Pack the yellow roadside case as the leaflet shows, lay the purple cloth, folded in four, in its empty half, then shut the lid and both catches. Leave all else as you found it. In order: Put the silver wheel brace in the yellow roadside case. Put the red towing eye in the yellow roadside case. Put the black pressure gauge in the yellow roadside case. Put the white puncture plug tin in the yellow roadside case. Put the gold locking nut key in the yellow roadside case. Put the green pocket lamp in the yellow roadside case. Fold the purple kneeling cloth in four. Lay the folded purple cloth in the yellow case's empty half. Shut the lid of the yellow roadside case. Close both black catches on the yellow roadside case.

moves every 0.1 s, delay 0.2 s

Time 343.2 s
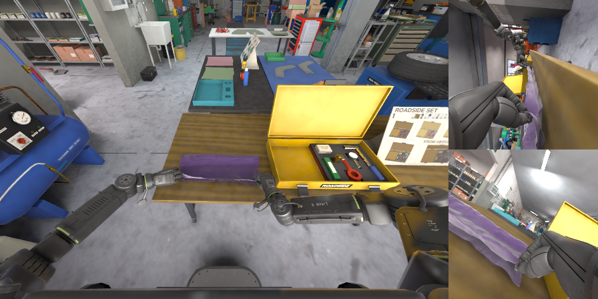C548 R539644337480583553502447585000t513535604i515542605m504536605r489538602l477539592e608579278 L451641340538565566409538515000t512468605i515459605m504461606r490461602l477460592e392598249 E500548

R500498500t499480501i501522501m499525502r499527501l498526501 L505497496t500523500i500481499m500483499r501482499
R500498499t498473500i500525500m500532502r500525500l501527500 L505497496t500512499i500489498m501492498r501491498l502490498
R500497499t499476499i500523498m500523498r501516499 L505497496r501495499l501494499
Rt500488499i500517497m501518497r501510499l501509498 L505497496t500501500
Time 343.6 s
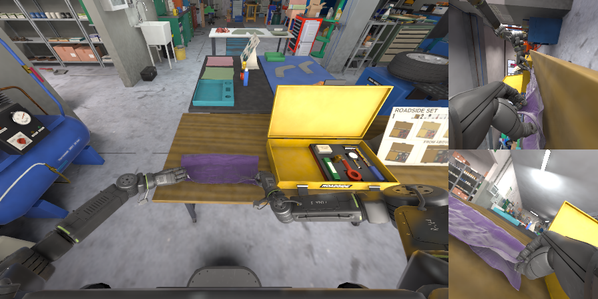C548 R539644338480583553502447585006t514530605i517549606m503548606r488550604l474552594e607578278 L452641340538565566409538515042t513488605i517435606m503433606r488434604l476433593e392598250 E500548

R500497499t500496500i500511497m501512497l501504499 L505498496i500499500
R500497499i500505499m500505499 L505498496
L504498493
R501497499i500498501m500498501 L503499489
